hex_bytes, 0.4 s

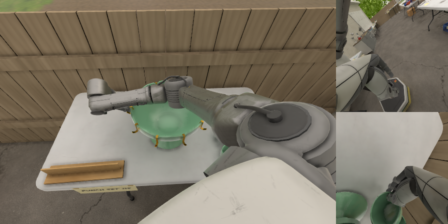R -186 627 537, 81 56 15, -56 70 44, 0, tips 17 40 134, 25 55 135, 6 56 135, -11 47 60. L -498 374 79, 0 100 0, -28 0 96, 21, tips 14 -25 134, 16 -76 135, 7 -47 80, -11 -43 71. Base. Head -38 50. Camera 726, 0 77 64, 100 0 0

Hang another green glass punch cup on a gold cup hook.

7FC7FD80C800800800FF97F38008017FD7F17FB800800800800800800800800800800800800CE1800800800800800800800800800800800800800800800800800
